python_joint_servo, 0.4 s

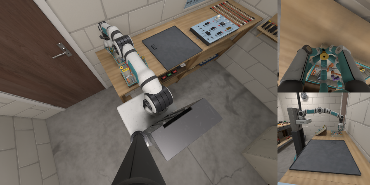R joints -1 75 36 0 69 121, 804 10 59, 0 0 -100, -50 -87 0, 26, tips 0 -20 146, 21 -6 146, 13 18 146, -11 16 146, -19 -5 146. Torso joints 765. Base. Camera -8 158 825, 31 -19 -93, -51 -86 0
arm.servo_j([-0.013, 1.317, 0.624, 0.000, 1.201, 2.104])
arm.gripper.move(0.026)
arm.move_thumb(0.000, -0.020, 0.146)
arm.move_index(0.021, -0.006, 0.146)
arm.move_middle(0.013, 0.018, 0.146)
arm.move_ring(-0.011, 0.016, 0.146)
arm.move_little(-0.019, -0.005, 0.146)
torso.move(0.765)
base.move(0.000, 0.000, 0.000)

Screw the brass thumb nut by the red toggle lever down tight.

arm.servo_j([-0.011, 1.311, 0.635, 0.004, 1.193, 1.253])
arm.gripper.move(0.035)
arm.move_thumb(0.000, -0.026, 0.147)
arm.move_index(0.024, -0.008, 0.147)
arm.move_middle(0.015, 0.021, 0.147)
arm.move_ring(-0.014, 0.020, 0.147)
arm.move_little(-0.024, -0.007, 0.147)
